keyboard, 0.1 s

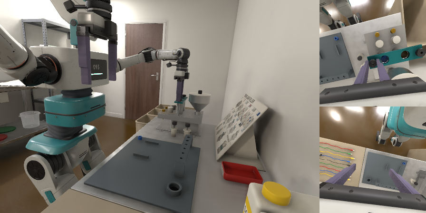R -177 47 511, 0 100 0, 23 0 97, 128. L 127 186 976, 0 100 1, 38 -1 93, 29. Base. Camera 394, 1 24 97, 100 -6 0

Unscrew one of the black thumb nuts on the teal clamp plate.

L> q8 x28
